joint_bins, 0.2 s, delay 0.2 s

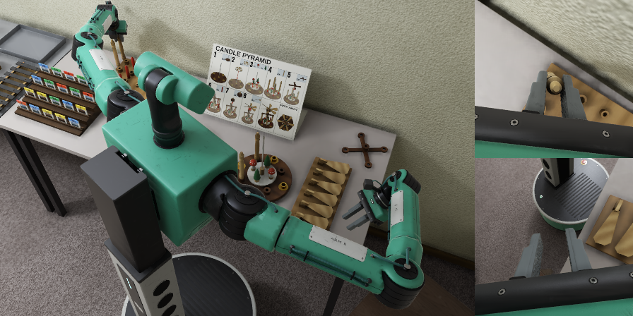R joints 76 72 -90 101 -59 99 -119, 412 -380 189, -59 36 -72, 53 85 0, 30. L joints 74 77 -97 34 107 -50 0, 475 964 141, 28 29 -91, 71 -70 0, 18. Torso joints 680. Base. Camera -389 -718 1473, 44 46 -77, 72 -70 -1

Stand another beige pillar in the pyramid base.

128 128 128 128 128 128 128 69 130 129 129 128 126 126 128 1 128 128 128 128
